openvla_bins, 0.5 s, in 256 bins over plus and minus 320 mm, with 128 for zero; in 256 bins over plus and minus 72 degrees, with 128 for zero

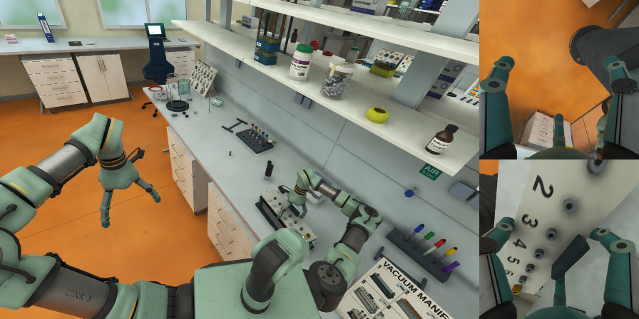R 263 272 1127, -18 80 57, 83 -19 52, 112, tips 0 -79 145, 45 32 148, -48 31 149. L -328 122 637, -11 76 64, 98 -4 21, 142, tips 0 82 147, 71 -41 147, -71 -41 147. Base. Camera 1903, 11 -76 -64

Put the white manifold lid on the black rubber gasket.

127 129 130 133 132 123 175 128 128 128 128 128 128 128 128 128 128 128 128 128 128 128 255 128 128 128 128 128 128 128 128 128 128 128 128
